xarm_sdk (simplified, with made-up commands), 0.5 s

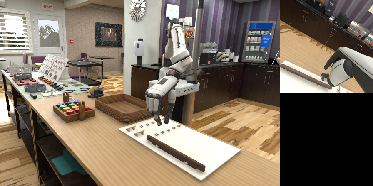R 711 473 933, 4 10 -99, 99 -14 3, 7, tips 21 46 176, 22 87 178, 9 62 106, -14 57 94, -31 55 84. Base. Camera 1314 938 1248, -68 -69 -25, -72 70 3
arm.set_servo_cartesian([710.7, 473.5, 932.9, 178.4, -6.2, 82.2])
arm.set_gripper_position(41)
arm.move_thumb(21.5, 46.5, 176.5)
arm.move_index(22.2, 86.6, 178.0)
arm.move_middle(8.6, 62.0, 106.1)
arm.move_ring(-14.2, 57.0, 93.7)
arm.move_little(-30.5, 55.4, 84.4)
base.move(0.0, 0.0, 0.0)

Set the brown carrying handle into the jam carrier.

arm.set_servo_cartesian([701.6, 525.6, 862.3, 177.6, -7.6, 84.6])
arm.set_gripper_position(43)
arm.move_thumb(21.6, 46.4, 176.5)
arm.move_index(21.9, 86.6, 178.0)
arm.move_middle(8.5, 61.9, 106.1)
arm.move_ring(-14.6, 57.1, 93.6)
arm.move_little(-30.1, 55.7, 84.5)
base.move(0.1, -0.1, 0.0)
